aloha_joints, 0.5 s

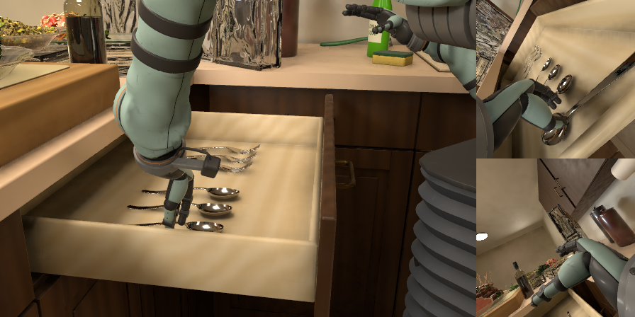R joints 20 12 -12 131 59 -39 62, 455 -27 305, 15 99 3, 92 -15 37, 81, tips 13 -10 103, 18 89 104, 3 90 105. L joints 15 119 -63 112 7 23 45, 310 499 51, 2 14 -99, -71 70 8, 25, tips 12 -21 104, 18 -59 105, 3 -58 105. Torso joints 193. Camera -248 775 370, 77 -54 -34, -57 -82 0
[0.266, 2.078, -1.092, 1.958, 0.128, 0.399, 0.788, 0.31, 0.012, -0.021, 0.104, 0.018, -0.059, 0.105, 0.003, -0.058, 0.105, 0.343, 0.209, -0.203, 2.292, 1.030, -0.688, 1.086, 1.00, 0.013, -0.010, 0.103, 0.018, 0.089, 0.104, 0.003, 0.090, 0.105, 0.193]

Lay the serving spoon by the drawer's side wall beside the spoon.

[0.406, 2.308, -1.195, 2.107, 0.269, 0.552, 0.664, 0.42, 0.012, -0.016, 0.104, 0.018, -0.062, 0.105, 0.003, -0.063, 0.105, 0.344, 0.208, -0.204, 2.291, 1.029, -0.689, 1.087, 1.00, 0.013, -0.010, 0.103, 0.018, 0.089, 0.104, 0.003, 0.090, 0.105, 0.193]
